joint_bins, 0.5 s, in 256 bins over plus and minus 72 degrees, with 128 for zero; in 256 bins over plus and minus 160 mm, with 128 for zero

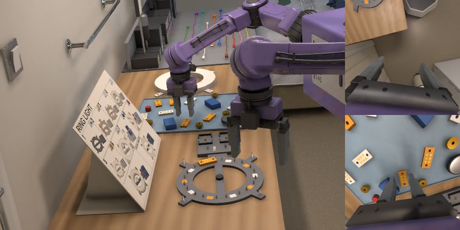R joints 132 86 35 106 -64 -92 -12, 431 -459 46, 0 0 -100, -85 53 0, 36. L joints 152 57 40 102 84 111 -139, 472 328 281, 0 0 -100, -72 69 0, 94. Torso joints 650. Base. Camera 855 1316 868, -19 -89 -41, -96 26 -12

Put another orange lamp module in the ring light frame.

123 125 125 126 124 139 124 97 128 128 128 128 128 128 128 255 128 128 128 128
